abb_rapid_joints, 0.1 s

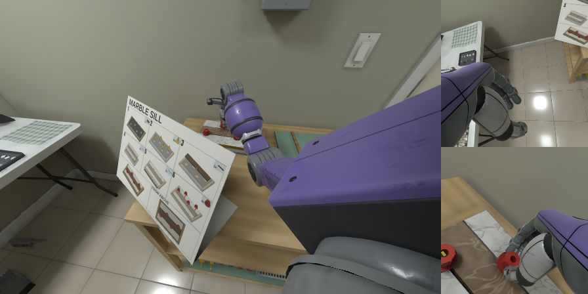R joints 64 31 19 77 4 -84 15, 562 -550 58, 0 0 -100, 72 -70 0, 16, tips 14 29 124, 24 61 126, 7 59 124, -10 44 55. L joints 150 28 -80 34 90 -115 -19, 558 292 435, -37 20 -91, -79 44 42, 30, tips 15 -24 125, 23 -69 125, 6 -69 125, -10 -40 66. Torso joints 391. Base. Head -49 41. Camera 154 -63 458, 50 -56 -66, -75 -66 0
T_ROB_R: MoveAbsJ [64.0,31.3,19.1,76.8,4.3,-84.4,15.2], vmax, fine, tool0;
T_ROB_R: g_MoveTo 15.9;
T_ROB_R: Set_thumb [14.4,29.3,123.9];
T_ROB_R: Set_index [24.1,61.0,125.5];
T_ROB_R: Set_middle [6.5,59.3,124.5];
T_ROB_R: Set_ring [-9.9,43.6,55.2];
T_ROB_L: MoveAbsJ [150.3,27.7,-79.7,33.9,90.1,-115.1,-19.3], vmax, fine, tool0;
T_ROB_L: g_MoveTo 29.8;
T_ROB_L: Set_thumb [15.2,-24.4,124.6];
T_ROB_L: Set_index [23.4,-69.1,124.9];
T_ROB_L: Set_middle [5.9,-69.2,125.2];
T_ROB_L: Set_ring [-10.1,-40.2,65.8];
Set_torso [391.1];
Set_base [0.0,0.0,0.0];
Set_head [-48.6,41.3];

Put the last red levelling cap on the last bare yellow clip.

T_ROB_R: MoveAbsJ [70.2,26.2,15.5,71.5,-17.2,-91.2,41.7], vmax, fine, tool0;
T_ROB_R: g_MoveTo 0.5;
T_ROB_R: Set_thumb [17.4,41.3,120.9];
T_ROB_R: Set_index [22.0,50.4,121.7];
T_ROB_R: Set_middle [5.5,54.3,122.5];
T_ROB_R: Set_ring [-9.9,43.6,55.1];
T_ROB_L: MoveAbsJ [150.3,27.6,-79.7,33.8,90.1,-115.1,-19.4], vmax, fine, tool0;
T_ROB_L: g_MoveTo 29.7;
T_ROB_L: Set_thumb [15.4,-24.1,124.7];
T_ROB_L: Set_middle [5.9,-69.4,125.8];
T_ROB_L: Set_ring [-10.1,-40.2,65.9];
Set_base [0.1,0.0,0.0];
Set_head [-48.4,41.3];
